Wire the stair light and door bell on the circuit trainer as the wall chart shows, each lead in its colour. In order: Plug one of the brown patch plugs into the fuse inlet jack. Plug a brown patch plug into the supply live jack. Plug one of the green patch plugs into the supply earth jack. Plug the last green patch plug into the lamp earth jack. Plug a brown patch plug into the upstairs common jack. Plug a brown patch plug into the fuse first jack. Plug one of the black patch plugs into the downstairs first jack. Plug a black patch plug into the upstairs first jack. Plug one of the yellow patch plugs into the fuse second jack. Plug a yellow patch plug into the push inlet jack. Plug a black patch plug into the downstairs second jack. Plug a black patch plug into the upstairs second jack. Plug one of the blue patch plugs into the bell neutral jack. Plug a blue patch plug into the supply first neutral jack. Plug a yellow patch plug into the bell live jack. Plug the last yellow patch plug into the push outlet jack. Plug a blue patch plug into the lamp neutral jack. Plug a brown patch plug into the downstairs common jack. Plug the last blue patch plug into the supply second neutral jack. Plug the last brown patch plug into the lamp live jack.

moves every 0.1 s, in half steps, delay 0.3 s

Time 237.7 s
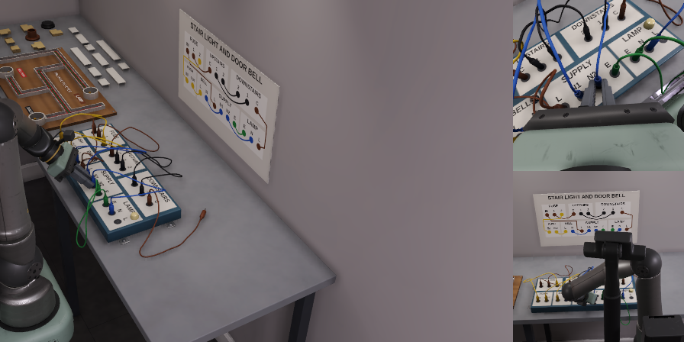C536 R406780604570571502503500400011e375686530

hold
hold
hold
R500496500
R500492500
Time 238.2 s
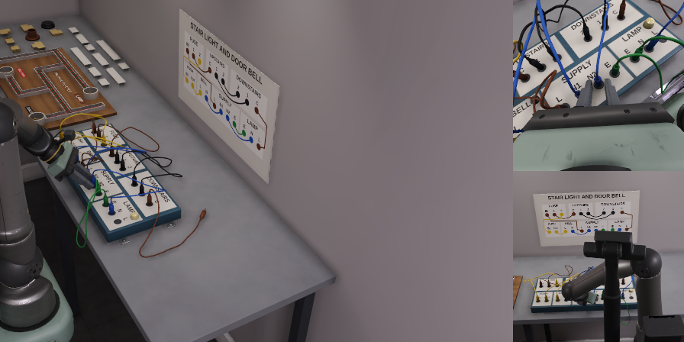C536 R406780604570571502502500400022e375686530

R502492501
R502494501
R500496500
hold
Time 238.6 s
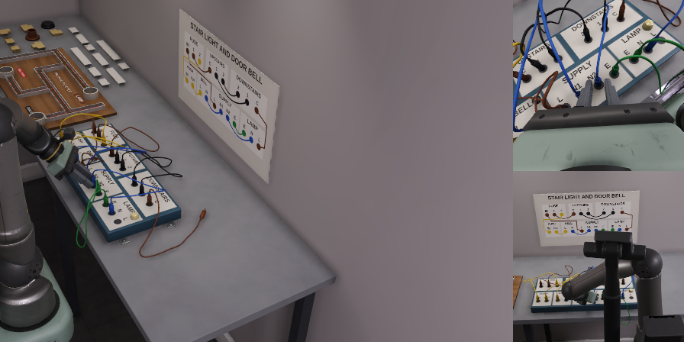C536 R406779604570571502502500400022e375685530

hold
hold
R501500498498500499478
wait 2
R500500500
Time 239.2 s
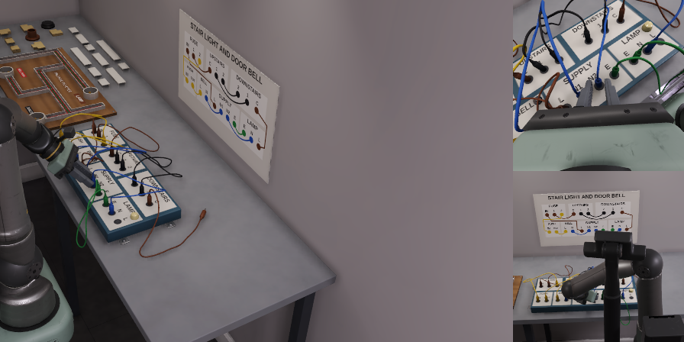C536 R406778604570571501502500400022e375685529

R500502500
R500508500
R500512500
R500518500
R500522500
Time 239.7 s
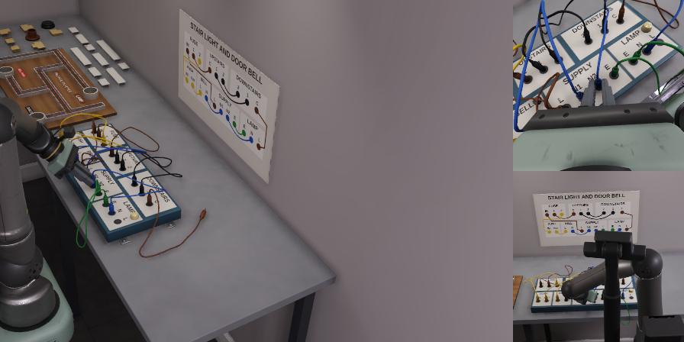C536 R406778604571570501502500400012e375685530

R500520500
R500520500500498504500
hold
R500516500
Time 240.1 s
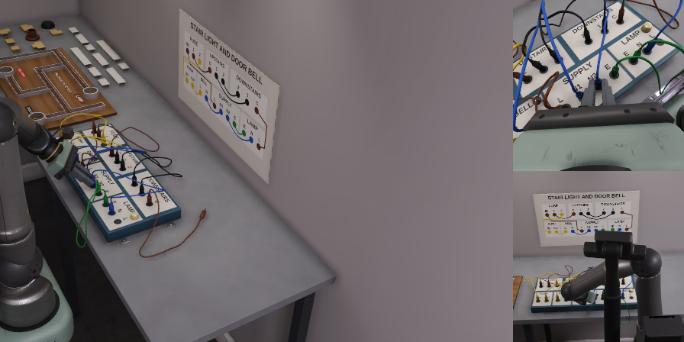C536 R406779604572569501502500400012e376685531

R500508500500500506500
R500502500
hold
hold
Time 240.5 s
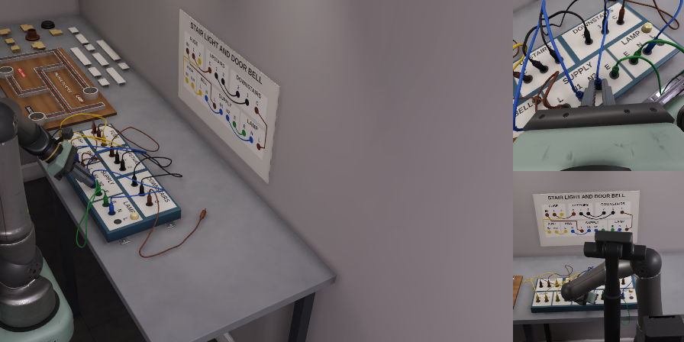C536 R406779604572569502502500400012e375686530

hold
R500500500499500502514
hold
hold
hold
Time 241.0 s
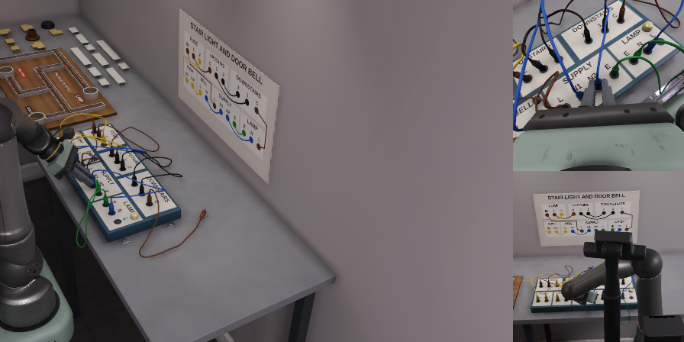C536 R406779604571570502502500400012e375686530

R496494500
R487484499
R481468499501504503500
R479448498500510511500
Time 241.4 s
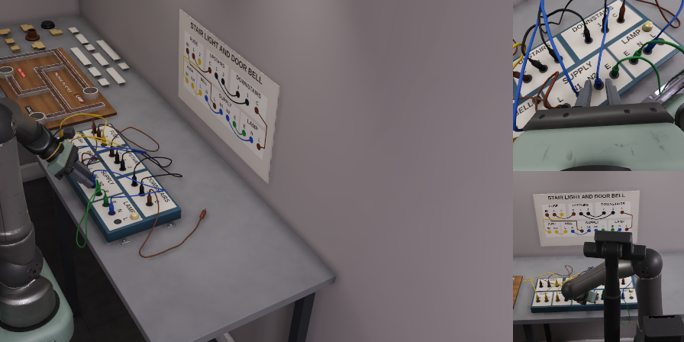C536 R406778604570571501502500400026e375685529

R489440495500518520500
R505440493501522522500
R521446491503524525500
R532452490504526526500
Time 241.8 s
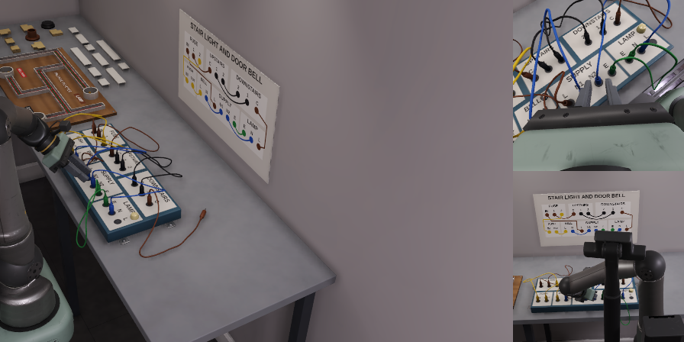C536 R402770604566575498497500400026e372685524

R541458489504526526500
R546466489506524526500
R548470488507524525500
R551472487510526524500
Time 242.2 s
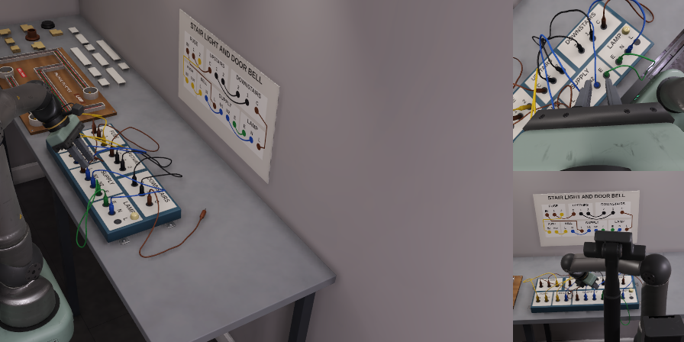C536 R407758602549586489478500402026e371685521

R553478487510526524500
R554482486510524524500
R556486485512524522500
R557488483515526521500
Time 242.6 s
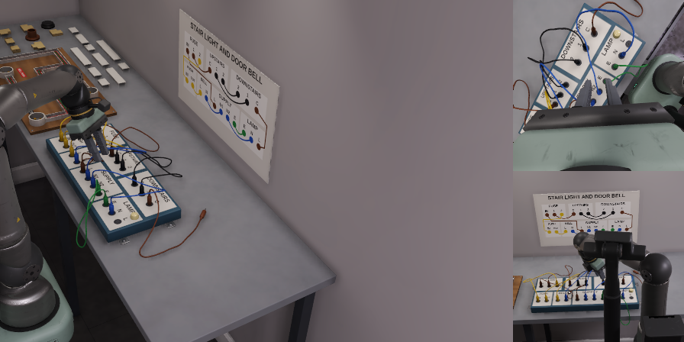C536 R418751599529595488460501409026e373685521

R557490483515526521500
R556494485515524521500
R556496485516524520500
R557498483518524518500
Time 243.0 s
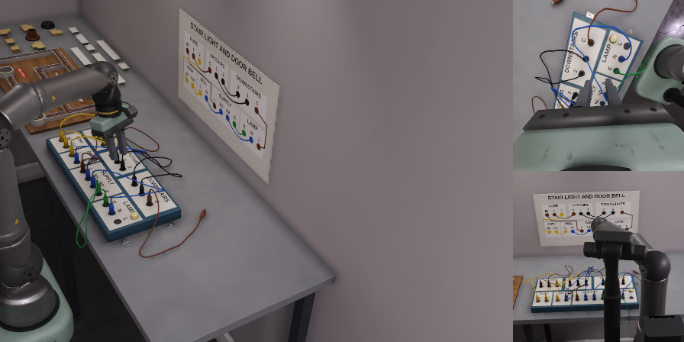C536 R431748595510599494443500418026e376685524

R560500482518526518500
R560498482518526518500
R559502483521524517500
R560504482522526516500
